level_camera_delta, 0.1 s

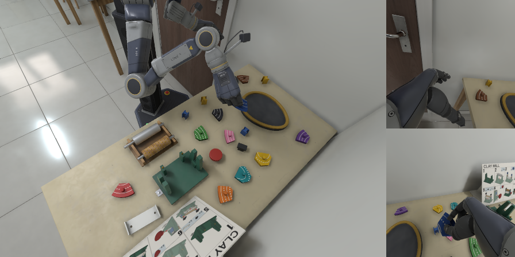R 197 509 417, 54 84 4, 8 0 -100, 3, tips 15 33 124, 16 59 126, 7 44 71, -9 40 63, -21 39 57. L 144 575 844, 57 69 -44, -60 -1 -80, 96, tips 15 12 123, 21 -106 124, 4 -106 125, -13 -107 122, -28 -104 102. Base. Camera 1522, 5 87 50, 100 -5 0

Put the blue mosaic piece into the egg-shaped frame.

R499500500500500500497t500503499i500497499m500500501r500500501l500500501 L499500500500500500500t500500500i500500500m500500500 B519529533
